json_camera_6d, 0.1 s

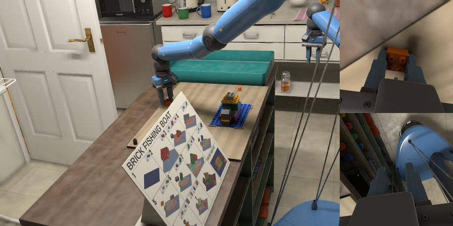R 645 -235 1767, 11 88 46, 84 16 -51, 30. L -15 -56 1755, 12 88 46, 91 -28 31, 31. Base. Camera 1657, -11 -88 -46
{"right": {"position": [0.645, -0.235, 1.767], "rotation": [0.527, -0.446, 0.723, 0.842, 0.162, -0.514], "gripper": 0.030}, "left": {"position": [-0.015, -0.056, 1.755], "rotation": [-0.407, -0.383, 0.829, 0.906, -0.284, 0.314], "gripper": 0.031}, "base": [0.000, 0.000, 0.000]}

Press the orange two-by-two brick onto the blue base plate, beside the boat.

{"right": {"position": [0.645, -0.235, 1.767], "rotation": [0.527, -0.446, 0.723, 0.842, 0.162, -0.514], "gripper": 0.030}, "left": {"position": [-0.014, -0.072, 1.746], "rotation": [-0.415, -0.380, 0.827, 0.902, -0.287, 0.321], "gripper": 0.000}, "base": [0.000, 0.000, 0.000]}
